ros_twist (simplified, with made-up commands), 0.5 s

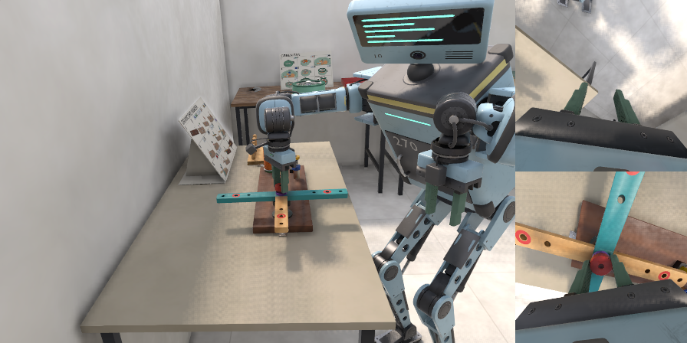R 527 -141 124, 0 0 -100, 0 -100 0, 36. L 414 332 212, 0 1 -100, 0 100 1, 48. Base. Camera 1037 789 617, -39 -84 -38, -89 45 -7

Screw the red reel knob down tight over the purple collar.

right_twist: {linear: {x: 0.000, y: 0.000, z: 0.000}, angular: {x: -0.01, y: 0.00, z: -2.22}}
right_gripper: {position: 0.000}
left_twist: {linear: {x: 0.000, y: 0.000, z: 0.000}, angular: {x: 0.00, y: 0.00, z: 0.00}}
left_gripper: {position: 0.048}
cmd_vel: {linear: {x: 0.000, y: 0.000}, angular: {z: 0.000}}
